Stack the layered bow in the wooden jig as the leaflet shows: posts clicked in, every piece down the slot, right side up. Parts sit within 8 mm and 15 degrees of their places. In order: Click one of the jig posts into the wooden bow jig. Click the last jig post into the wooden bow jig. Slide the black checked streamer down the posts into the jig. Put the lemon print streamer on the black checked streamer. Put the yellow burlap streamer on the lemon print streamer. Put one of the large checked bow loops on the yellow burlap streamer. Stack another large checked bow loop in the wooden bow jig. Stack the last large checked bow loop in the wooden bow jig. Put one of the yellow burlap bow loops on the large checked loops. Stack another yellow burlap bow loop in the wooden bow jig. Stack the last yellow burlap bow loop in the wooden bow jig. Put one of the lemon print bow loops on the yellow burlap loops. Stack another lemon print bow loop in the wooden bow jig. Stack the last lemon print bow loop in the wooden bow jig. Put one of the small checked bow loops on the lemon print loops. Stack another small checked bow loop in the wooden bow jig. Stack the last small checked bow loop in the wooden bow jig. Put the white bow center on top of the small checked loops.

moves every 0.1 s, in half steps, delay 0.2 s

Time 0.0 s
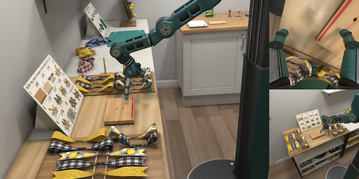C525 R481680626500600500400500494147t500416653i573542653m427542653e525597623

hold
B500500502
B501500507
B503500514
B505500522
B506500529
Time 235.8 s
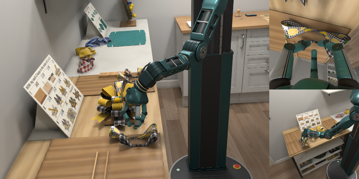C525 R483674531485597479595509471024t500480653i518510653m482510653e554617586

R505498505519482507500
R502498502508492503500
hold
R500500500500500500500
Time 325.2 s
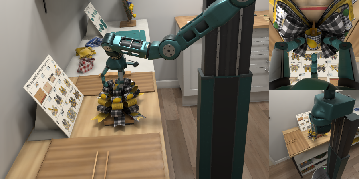C525 R459654595481598502449492414060t500461653i534519653m467519652e525603563

R449424415t500483500i515508500m485509500
R449448409t500485500i514508500m486508500
R463470427
R479480454500500500500
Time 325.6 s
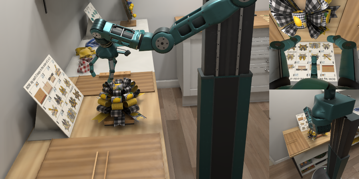C525 R450637581481598501449491414089t500446653i545526653m455526653e517594557

R493490479
hold
hold
hold
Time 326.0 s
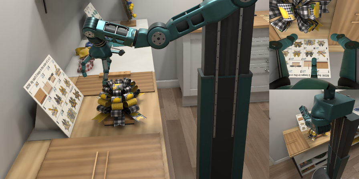C525 R446633572481598502449492414103t500440653i552530653m448530653e513587551

hold
hold
hold
hold
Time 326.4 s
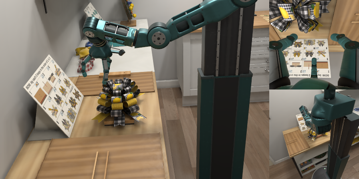C525 R446633572481598501449491414103t500440653i552530653m448530653e513587551

hold
hold
hold
hold
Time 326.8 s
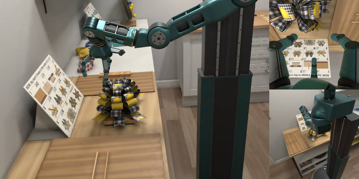C525 R446633572481598501449491414103t500440653i552530653m448530653e513587552

hold
hold
hold
hold
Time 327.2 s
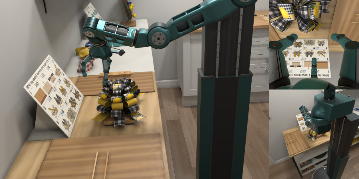C525 R446633572481598501449491414103t500440653i552530653m448530653e513587552

done
